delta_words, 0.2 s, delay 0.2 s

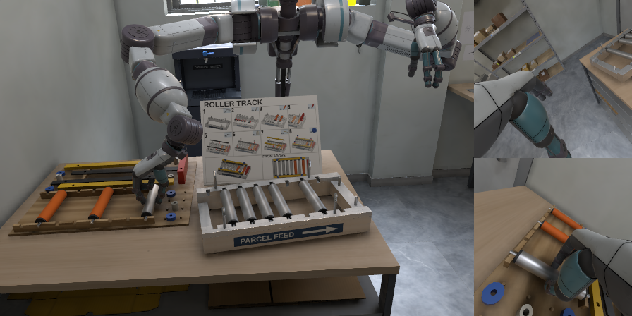R -302 624 1080, -6 100 -1, -100 -6 -4, 12, tips 21 36 153, 23 82 154, 9 54 88. L 601 332 1311, 0 100 0, -4 0 100, 119, tips 21 14 152, 30 -130 154, 6 -130 154. Base. Camera 1512, -2 42 91, 100 5 0

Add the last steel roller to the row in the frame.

R up 60 close 12t502521494i503481494m500500495 L right 0t500500500i500500500 B500500500
